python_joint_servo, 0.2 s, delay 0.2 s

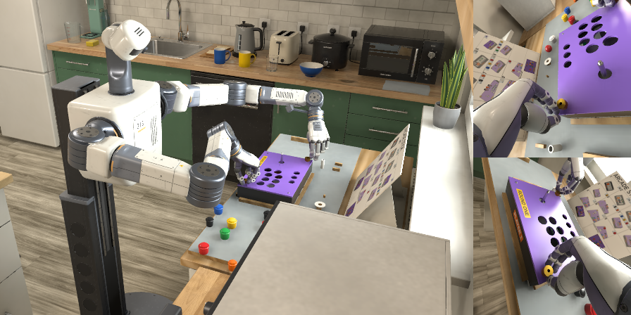R joints 80 0 -91 105 46 -77 69, 412 190 89, -1 -1 -100, 77 64 -2, 7, tips 8 33 123, 23 58 124, 6 53 121, -10 43 56, -22 42 51. L joints 73 60 -69 56 115 -79 -78, 604 459 94, 3 1 -100, -36 93 0, 2, tips 15 -36 125, 21 -48 122, 6 -57 126, -10 -40 66, -21 -39 60. Torso joints 702. Camera 797 -1179 897, -26 85 -45, 95 31 2
right.servo_j([1.403, -0.007, -1.596, 1.838, 0.811, -1.347, 1.210])
right.gripper.move(0.007)
right.move_thumb(0.008, 0.033, 0.123)
right.move_index(0.023, 0.058, 0.124)
right.move_middle(0.006, 0.053, 0.121)
right.move_ring(-0.010, 0.043, 0.056)
right.move_little(-0.022, 0.042, 0.051)
left.servo_j([1.282, 1.042, -1.213, 0.982, 2.012, -1.383, -1.363])
left.gripper.move(0.002)
left.move_thumb(0.015, -0.036, 0.125)
left.move_index(0.021, -0.048, 0.122)
left.move_middle(0.006, -0.057, 0.126)
left.move_ring(-0.010, -0.040, 0.066)
left.move_little(-0.021, -0.039, 0.060)
torso.move(0.702)

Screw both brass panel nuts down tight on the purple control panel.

right.servo_j([1.393, -0.087, -1.598, 1.819, 0.747, -1.549, 1.492])
right.gripper.move(0.000)
right.move_thumb(0.022, 0.058, 0.113)
right.move_index(0.021, 0.048, 0.120)
right.move_middle(0.006, 0.051, 0.120)
right.move_ring(-0.011, 0.043, 0.056)
right.move_little(-0.021, 0.041, 0.052)
left.servo_j([1.312, 0.941, -1.221, 0.846, 2.013, -1.612, -1.630])
left.gripper.move(0.015)
left.move_thumb(0.014, -0.036, 0.124)
left.move_index(0.037, -0.076, 0.127)
left.move_little(-0.021, -0.040, 0.059)
